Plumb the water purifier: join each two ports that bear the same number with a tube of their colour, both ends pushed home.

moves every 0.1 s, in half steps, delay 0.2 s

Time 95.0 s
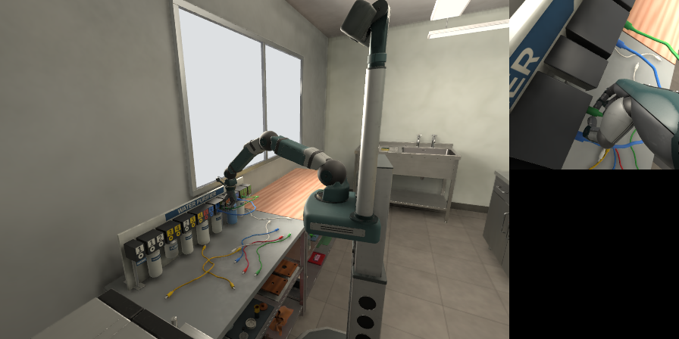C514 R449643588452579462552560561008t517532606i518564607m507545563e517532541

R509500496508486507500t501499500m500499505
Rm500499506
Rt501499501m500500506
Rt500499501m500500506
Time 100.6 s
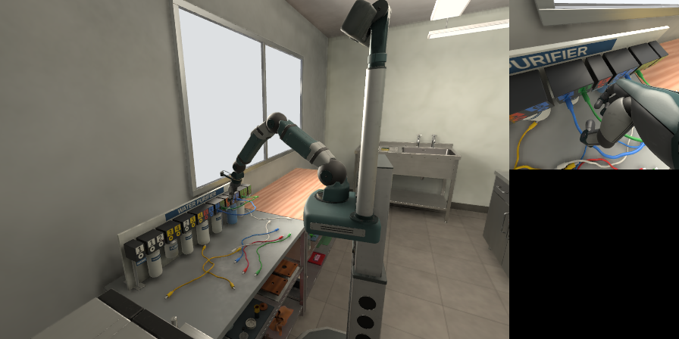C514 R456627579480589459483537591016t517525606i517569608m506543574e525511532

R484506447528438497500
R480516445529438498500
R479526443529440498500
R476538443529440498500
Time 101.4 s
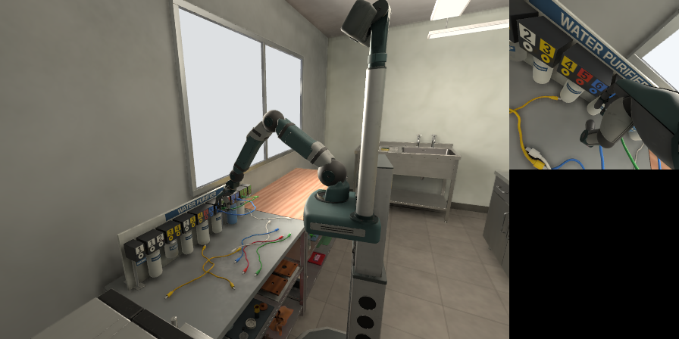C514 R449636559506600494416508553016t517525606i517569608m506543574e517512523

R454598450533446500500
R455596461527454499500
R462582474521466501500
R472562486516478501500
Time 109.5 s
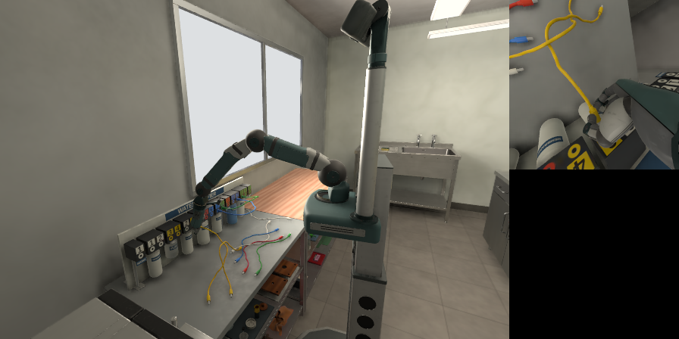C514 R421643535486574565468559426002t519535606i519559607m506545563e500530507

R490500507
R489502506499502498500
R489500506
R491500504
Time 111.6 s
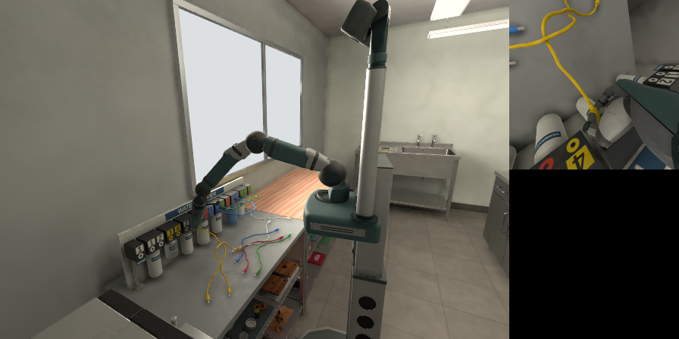C514 R418643538482573566465558427000t520537605i518559607m506545563e500530508

R505498496t501517489i504483489
Rt501514492i503486492
Rt500510494i502489494m500500499
Rt500507496i502492496
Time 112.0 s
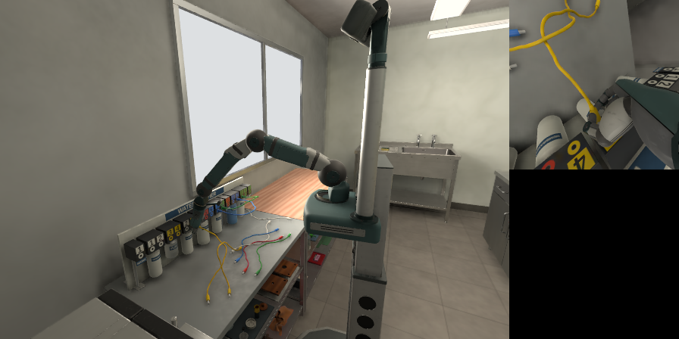C514 R419643537482573566465558427000t520537605i518559607m506545563e501529508

hold
hold
hold
hold
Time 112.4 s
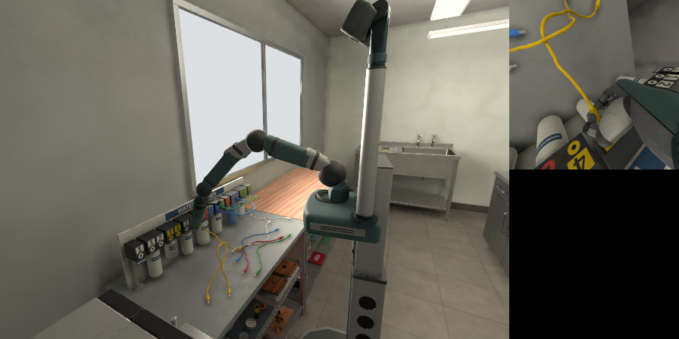C514 R419643537482573566465558427001t520536605i519559607m506545562e501529508

hold
hold
R500500500498502494500
R500500500495504486500
R498502501494506482500
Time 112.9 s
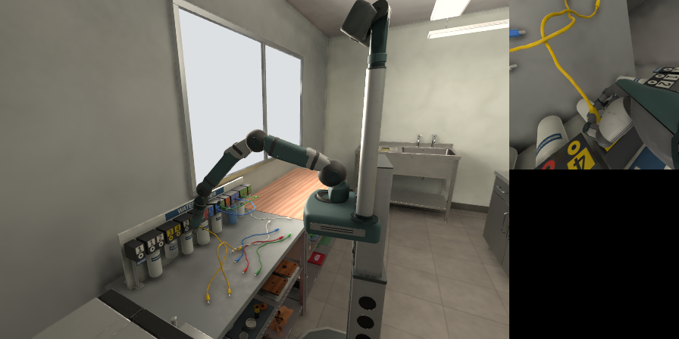C514 R419643537482573566465558427001t519536605i519559607m506545562e500529508

R497502502494508482500
R496502505495506486500
R494498505
R494498505
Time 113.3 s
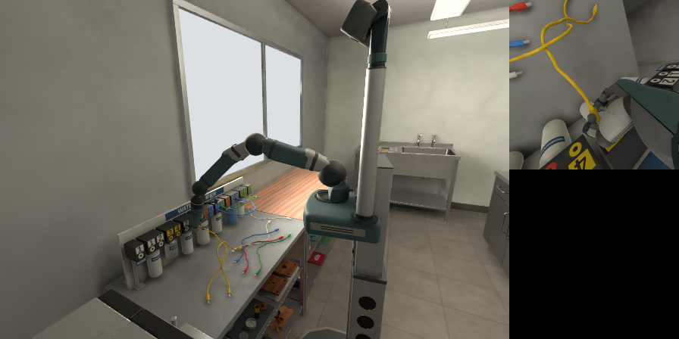C514 R419643537494577563468559426001t519536605i519559607m506545562e498535508

R492500503500500500500
R494500505501498502500
R495500504503494508500t501509496m500500501
R497498502506492511500t501510495i501490495
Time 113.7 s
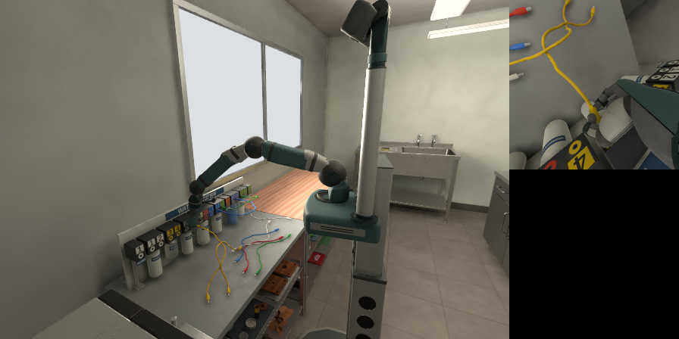C514 R418643538496577563469559426001t520536605i519559607m506545562e498537509

R496496501506492511500t501512494i501488494
R492496503503494508500t501514492i502486492
R488498507t501516491i503485491
R484498509501498502500t501518490i504483490
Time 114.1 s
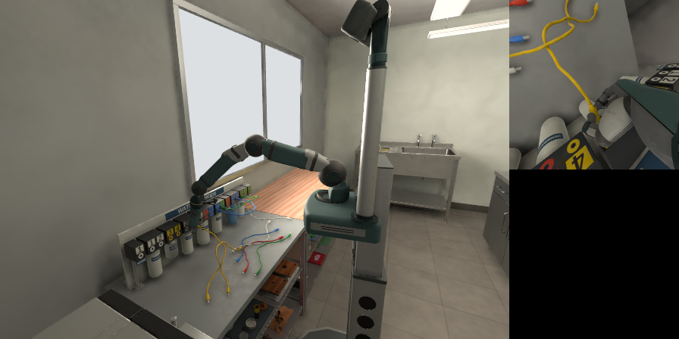C514 R418643538487575565469559426001t521536605i518559607m506545562e499533508

R498500501500500500500t500518489i504482489
Ri503482489
hold
hold
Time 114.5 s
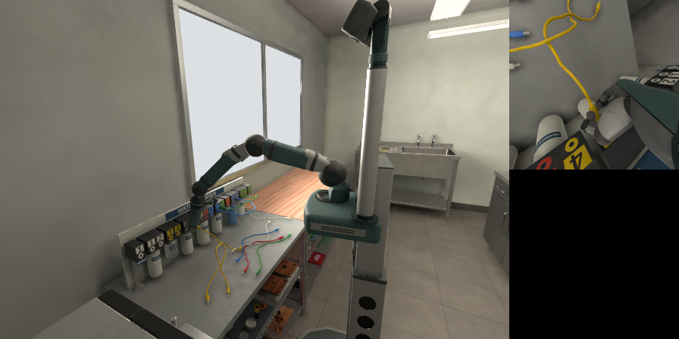C514 R418643538486574565469559426000t523538605i518559606m506545563e499533508

hold
hold
hold
hold
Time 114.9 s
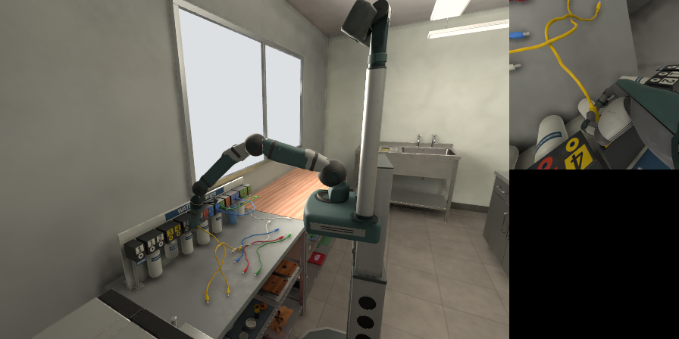C514 R418643538487575565469559426000t523538605i519559607m506545563e499533509

R506498495501498502500
R515498491
Rt498516490i503483490
hold
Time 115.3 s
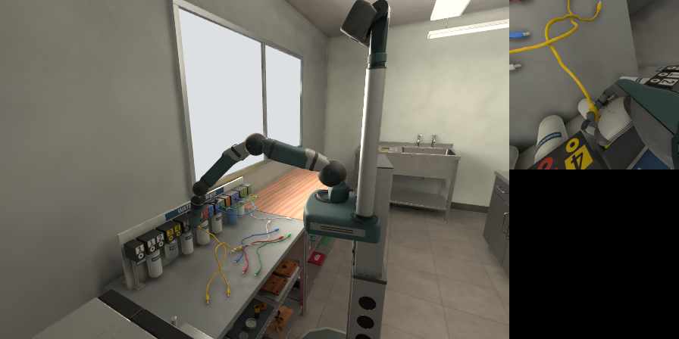C514 R419643537485574565469559426000t523538605i519559607m506545563e500531508

hold
Rt498512493i502486492m500500499
R502500499t498508496i501490495m500500498
Rt499507497i500491496m500500499
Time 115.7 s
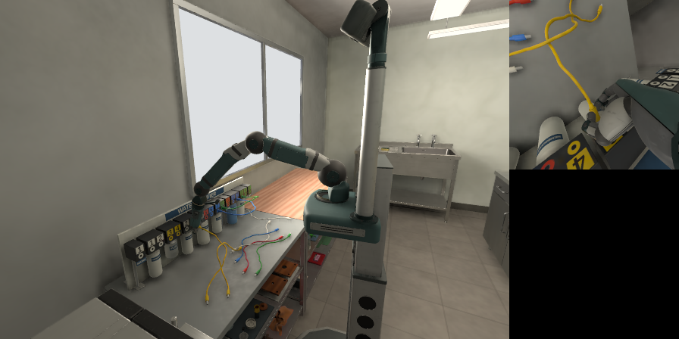C514 R419643537485574565469559426000t522537605i519560607m506545562e500531508

hold
Rt500508496m500500501
hold
R500500500499500498500
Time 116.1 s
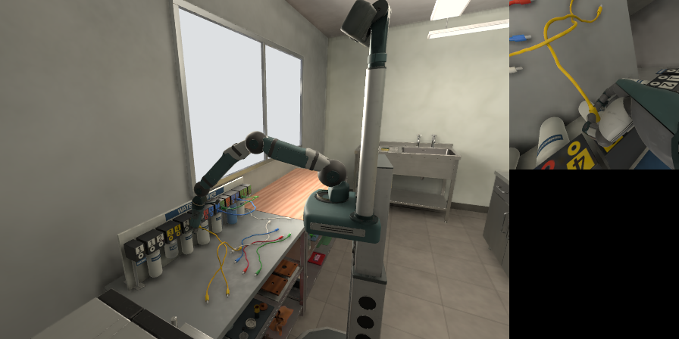C514 R420643537485574565469559426001t520536606i518559607m506545561e500531508

R498500501497502492500
R498500501495504486500
R497500502494504482500
R497500502494504482500
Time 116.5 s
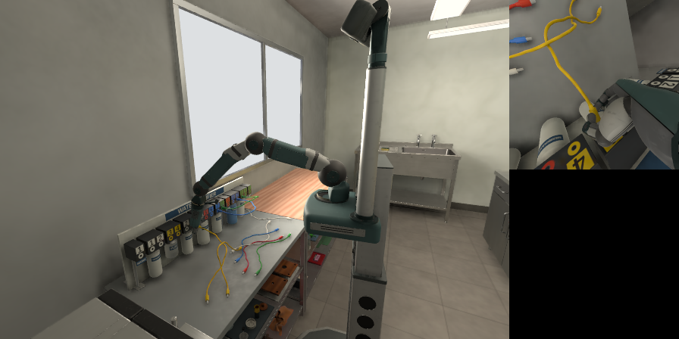C514 R420643537490576564471560425001t520536606i518559607m506545562e499533508

R495502504496502488500
R492500506
R490498507
R491500504500500500500
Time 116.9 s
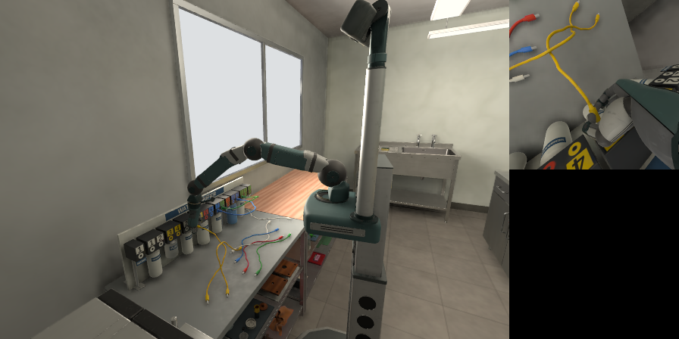C514 R419643537498578563475560424001t520536606i518559607m506545562e497538509

R492500503501498504500t501509496i502491495
R492498503503494508500t500511494i502489493m500500501
R494496505506492511500t500513493i503487492
R492496503506492511500t499515492i503485491
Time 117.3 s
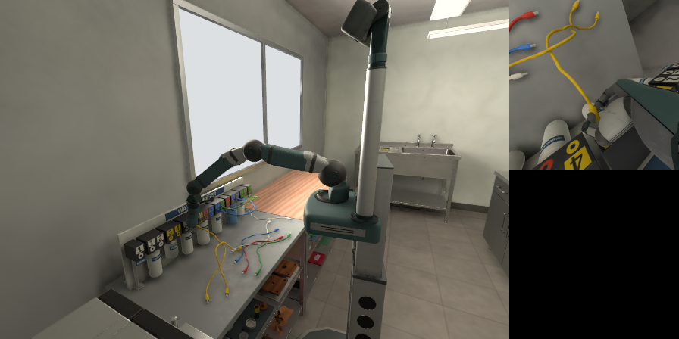C514 R418643538495577563475560424001t522537605i518560607m506545562e497539509

R491496504503494508500t500516491i503483490
R488498507t500518489i500481487
R498500501500500500500i502481488
Ri504482489
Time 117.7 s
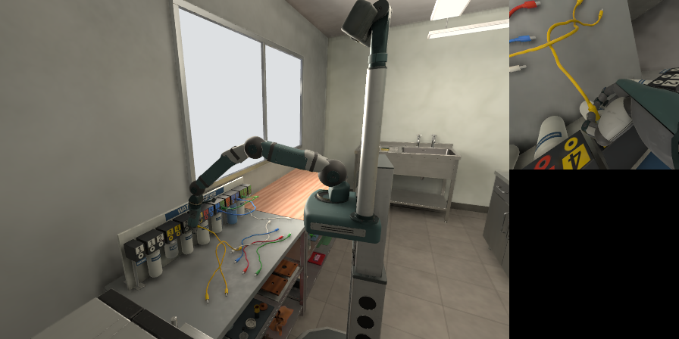C514 R417643538489576565475561424000t523538605i518559607m506545563e498537509

R498498501
hold
R497498500
hold
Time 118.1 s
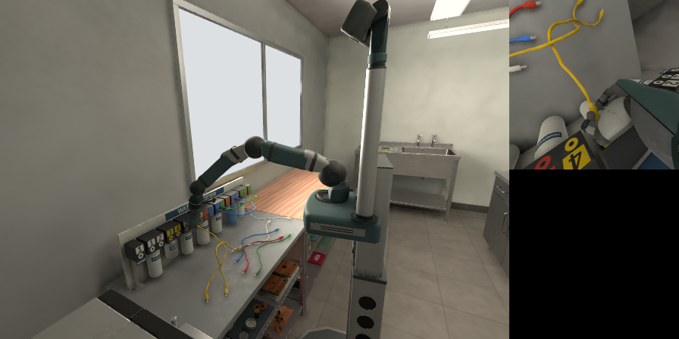C514 R418643538489576564475561425000t523538605i518559606m506545563e498536509

hold
R503498498501498502500
R510498493
R511500491t498516490
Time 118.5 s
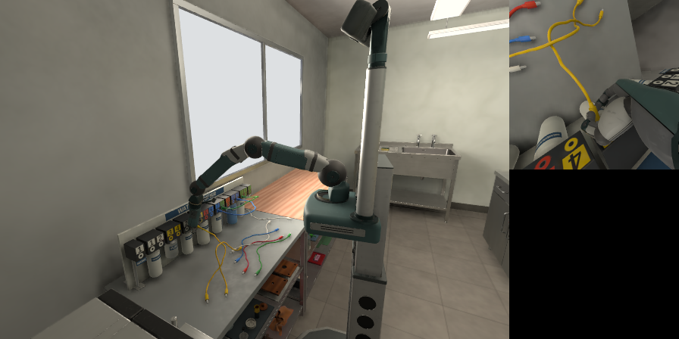C514 R418643538488575565475561425000t523538605i518559607m506545563e498535509

Rt498514492i503484491m500500499
R502500499t498512493i503486492
Rt498509496i502489495
Rt498506497i501491496
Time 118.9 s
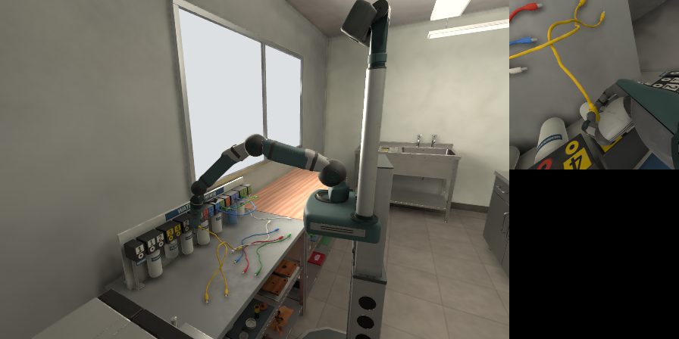C514 R419643537488575565475561424000t522537605i519560607m506545562e499534508

hold
Rt499507496i502491495
R500500500498502494500
R500500503496506488500
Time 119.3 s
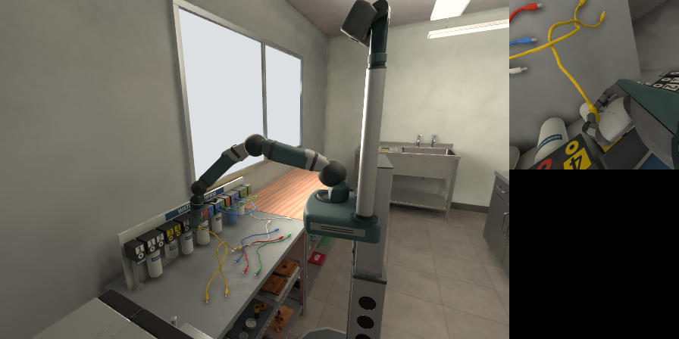C514 R419643537488575565475561424001t521536606i518560608m506545562e499534508

R498500504495508484500
R498500504495508484500
R497500502497504490500
R497500502
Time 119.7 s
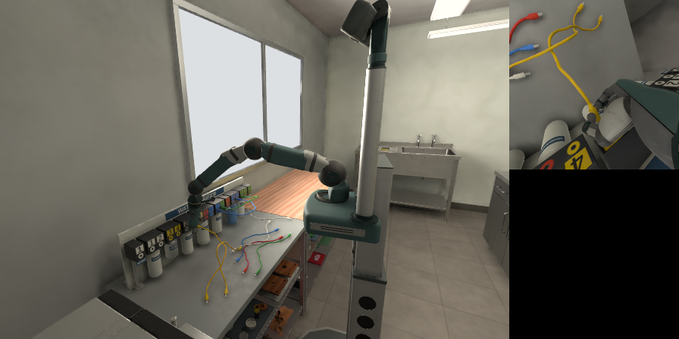C514 R419643537497578563477560424001t521536605i519560607m506545562e498537509

R495498504
R494500505
R492500503501498502500
R494500502503494508500t500508496i502490494m500500501
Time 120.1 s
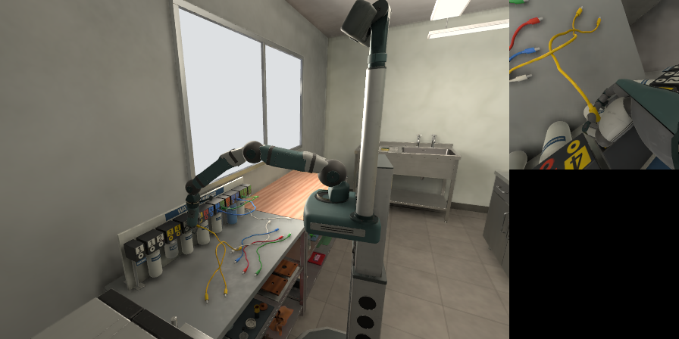C514 R418643538500578562478560423001t521536605i519560607m506545562e496542509

R494496502504490512500t500511495i502488493
R495496504504490512500t499513494i502486492
R491498504503494508500t500515492i503485491
R488498507t499516491i502483489
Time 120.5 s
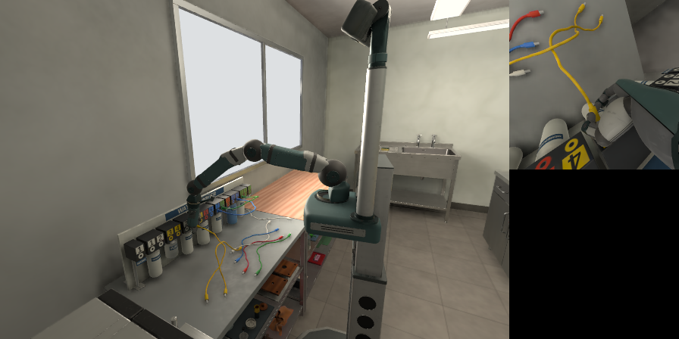C514 R418643538492577564479561424001t522537605i520559607m506545563e497538509

R486498508t500518489i500481487
R498500501500500500500i503481488
Rt499518489i503482489
R497498500
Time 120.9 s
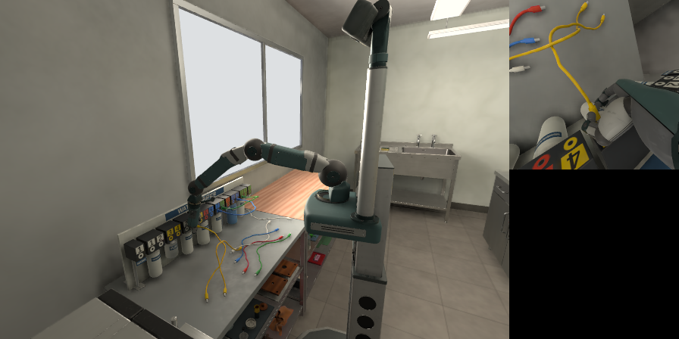C514 R417643538490576564479561424000t522537605i519559606m506545563e497538509

hold
R496496501
hold
hold
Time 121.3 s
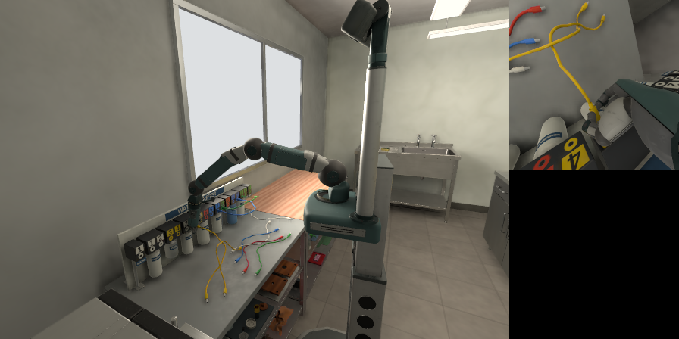C514 R418643538490576564479561424000t522538605i518559607m506545563e497538509

hold
R503496498
R510496493
hold
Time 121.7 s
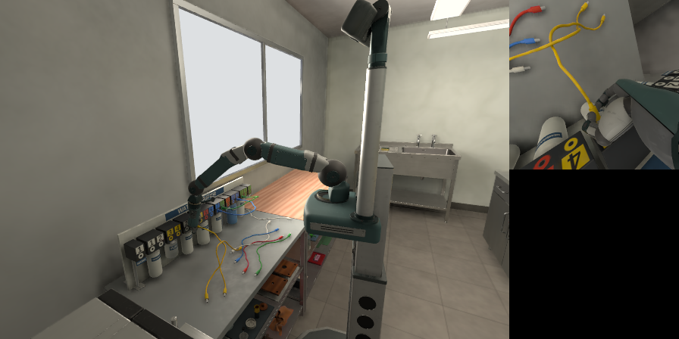C514 R418643538490576564479561424000t521538605i518559607m506545563e498537509

R505500496
Rt500516490i504483490
Rt499512493i503486493m500500499
Rt498508495i502490495m500500498
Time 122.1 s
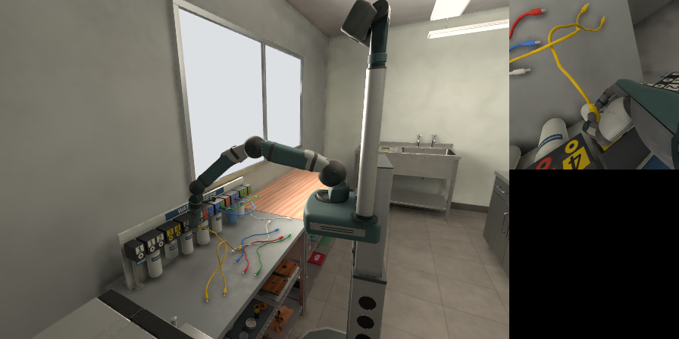C514 R419643537490576564479561424000t521538605i518560607m506545563e498536508

Rt499507497i502491496m500500499
hold
hold
R501500502497508500500
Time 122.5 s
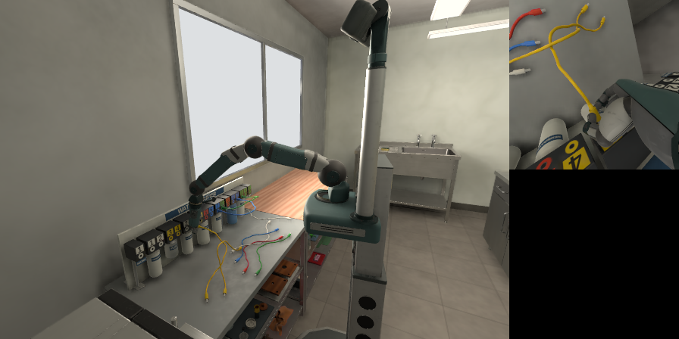C514 R419643537490576564479561424001t520536605i519560608m506545562e498536508

R501500502496516498500
R500500503496520498500
R497500502496518498500
R497500502496512498500
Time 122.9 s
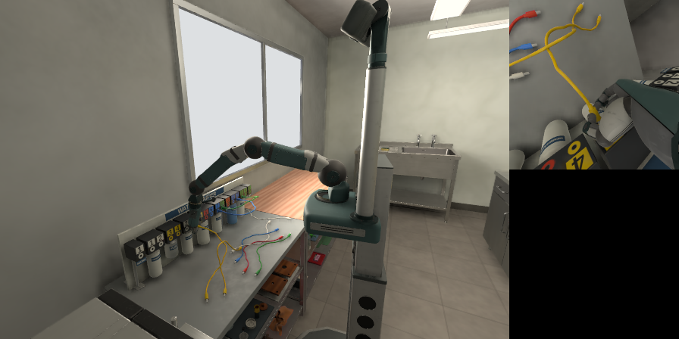C514 R419643537497578563472560425001t520536606i519560608m506545562e498537509

R495498504
R495500504500500500500
R491500504
hold
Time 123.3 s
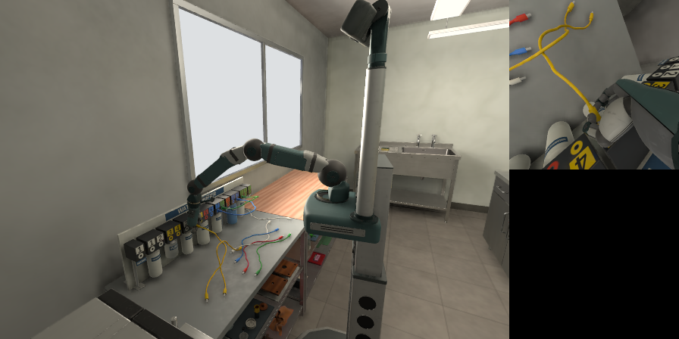C514 R418643538501578562469559426001t520536606i519560608m506545562e497539509

Rt500510494i502489494m500500501
R495498504t500512493i502487493
Rt500514492i502485491
R497498502t500517490i502483489
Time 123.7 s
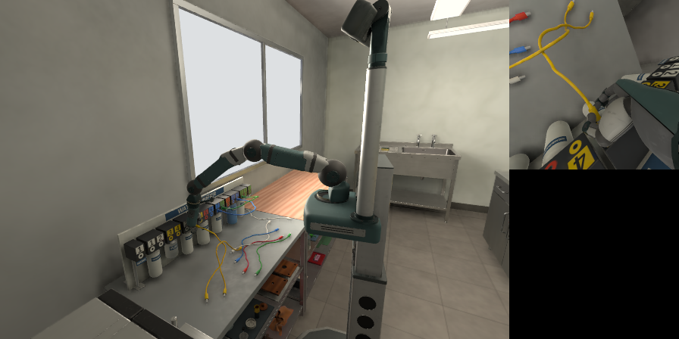C514 R418643538500578562469559425001t521537605i520560608m506545562e497540509

R503498498t501518489i503481487
R514498492t500518489
R514498492
Rt500516491i503483490
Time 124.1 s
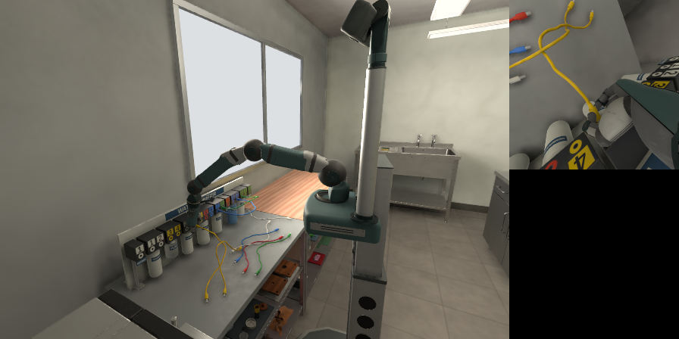C514 R419643538500578562469559426000t521537605i518559607m506546563e498538509

R502500499i504483490
Rt500512493i503487492m500500499
Rt499508496i501490495
Rt499507497i501492496
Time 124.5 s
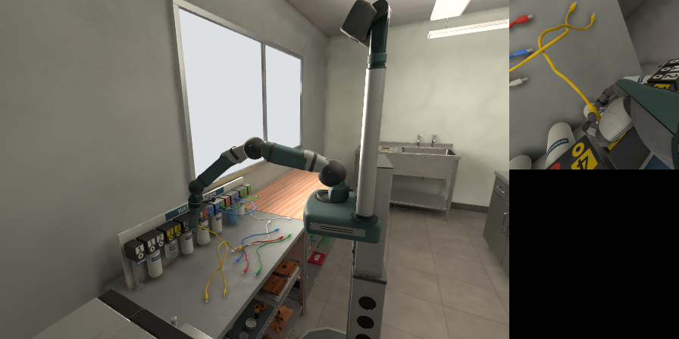C514 R420643537500578562469559425000t521537605i518559607m506546562e498537509

hold
hold
hold
R497500500497500492500
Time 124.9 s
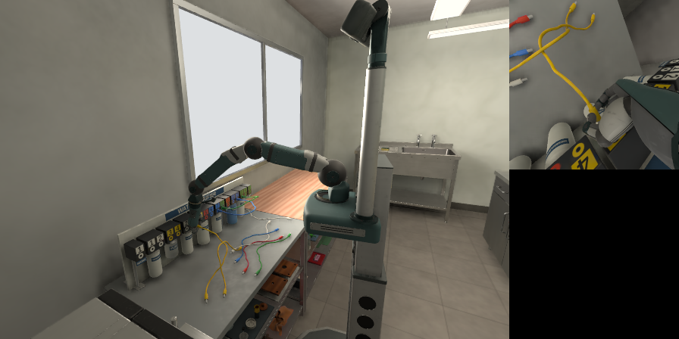C514 R420643537500578562469559425001t520536605i518560608m506545562e498537509

R496500501496502485500
R492502503496504485500
R492502506
R492500506
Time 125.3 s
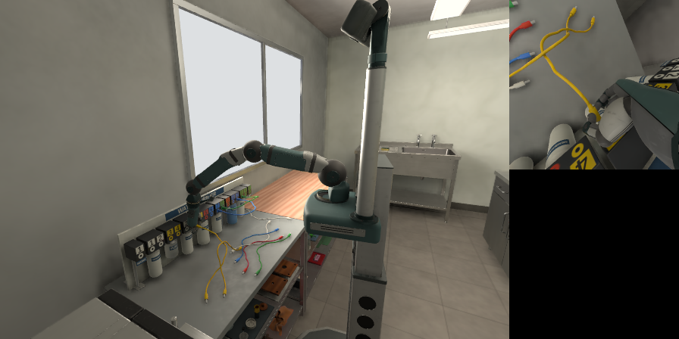C514 R420643537506579561472560425001t520536605i518560608m506545562e497540509

R491498504
R492500503
hold
Rt501509495i502490494m500500501
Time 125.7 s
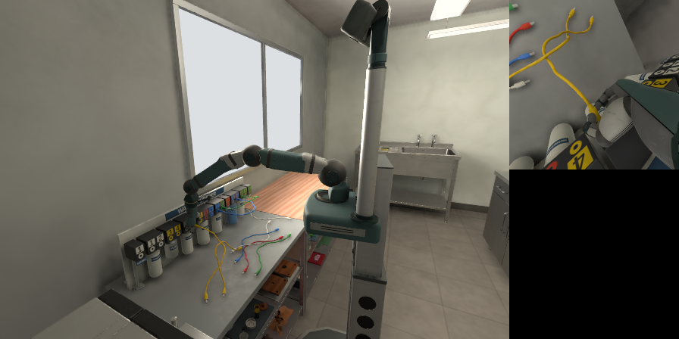C514 R418644538508580560472560425001t520536605i518560608m506545562e496546510

R498498501t501511494i503488493
Rt501514492i503486491
Rt501516491i503484490
Rt501517490i502482488
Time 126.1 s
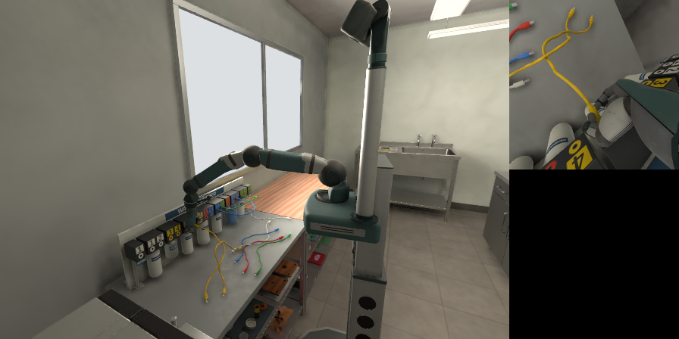C514 R418644538508580560472560425001t521537605i520559607m506545563e496546510

Ri503483489
hold
Rt501518489i504482488
R497500502
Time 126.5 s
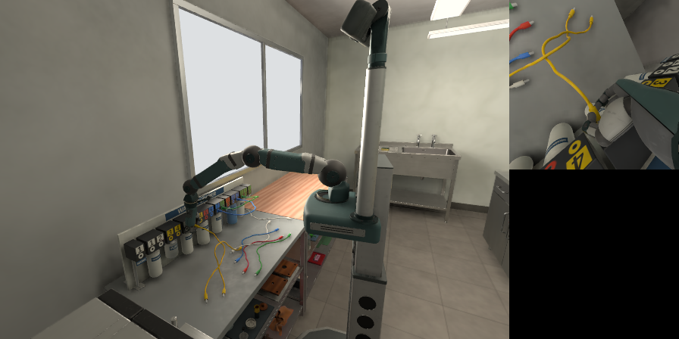C514 R418644538508580560472560425000t521537605i518559607m506546563e496546510

R495498504501498502500
R497498502503492510500
R497496502507486520500
R497496502510482523500
R494494502509484518500
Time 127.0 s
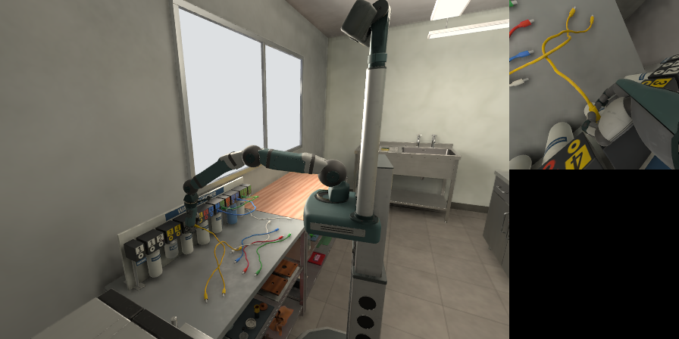C514 R417644538502579562473560425000t522538605i518559607m506546563e497542509

R491496504506490511500
R486494508
R483494511
R483494511
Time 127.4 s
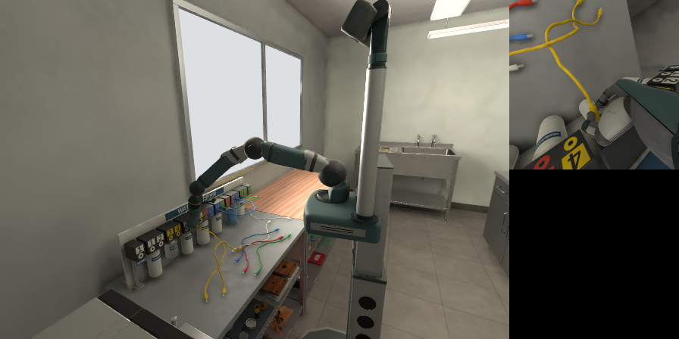C514 R416644539488575565473560425000t523538605i518560607m506546563e498537509

R483494511
R481494512
R498502501500500500500t498517490
hold
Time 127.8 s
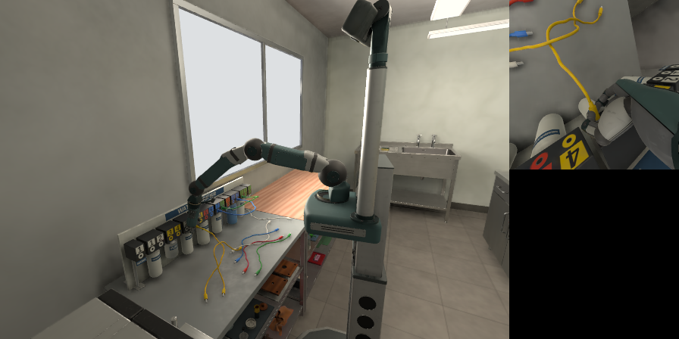C514 R415644539489575565474561425000t524538604i519560607m506546563e497539509

hold
hold
hold
hold
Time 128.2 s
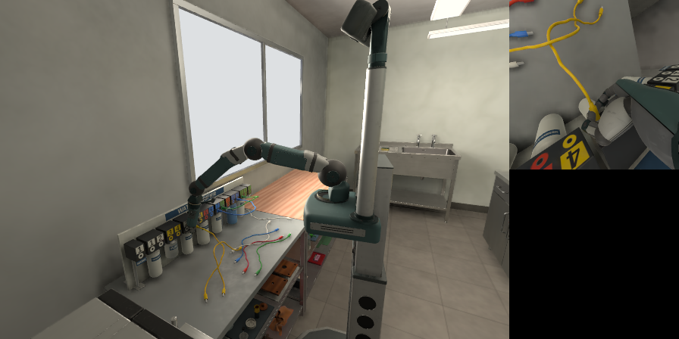C514 R416644539489575565474561425000t522538605i518559607m506546563e497538509

R492500506498500494500
R489500509497500490500
R486502511497500487500
R483502513497500487500
R478500517498502491500
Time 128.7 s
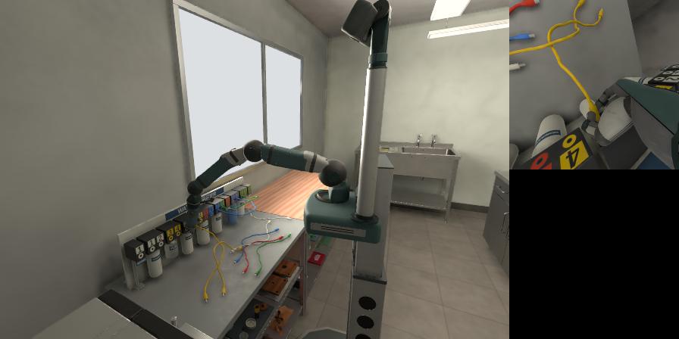C514 R415644539492577564477561424000t523538604i518559606m506546563e496543510

R474500522
R473500523
R475498524
R478498524
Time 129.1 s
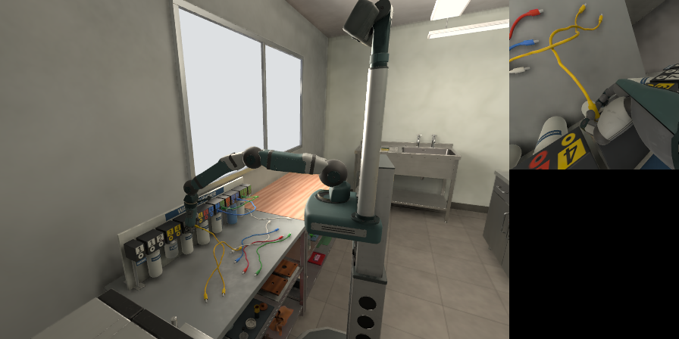C514 R415644540497578563480561423000t526539603i519560606m506546563e495549510

R481498525
R483498521
R484500515
R489502511
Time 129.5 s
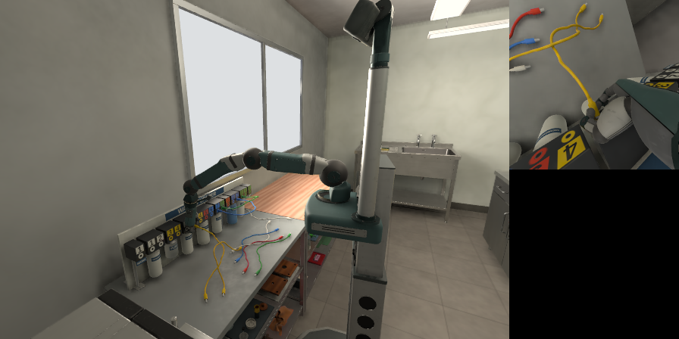C514 R414644541496578563481561423000t527541602i518561606m506546563e495549510

R491502504
R496502501500502500500
R500502500
R501502502
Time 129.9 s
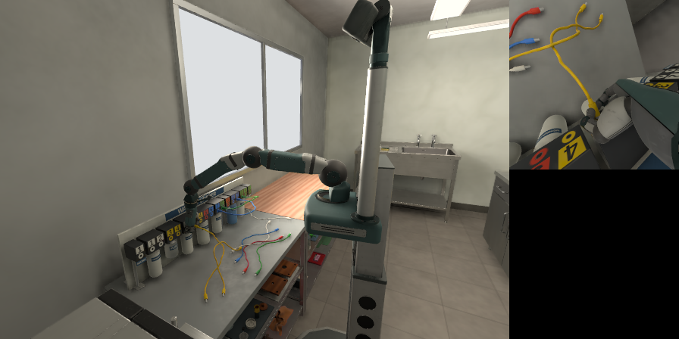C514 R415644540496578563480561423000t527541603i518561606m506546563e496547510

R500502500
hold
hold
R500504500t498511493i503485492
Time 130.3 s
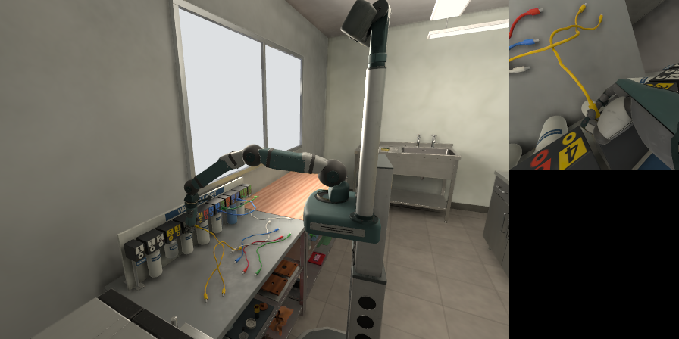C514 R415644540496578563480561423000t525540604i518561607m506546563e496545510

Rt499504498i501494498
Rt500499500i500501500
R503502500500500500500t500497502i499503500
R509504498501506504500t500498500i500503500
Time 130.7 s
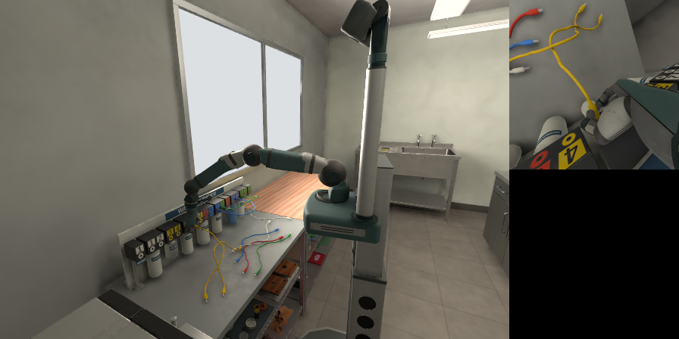C514 R415644540496578563480561423000t525539604i518561607m506546563e496545510

R514504495500514510500
R518502491500518513500t500499499
R517498489500518513500
R516498488500518513500
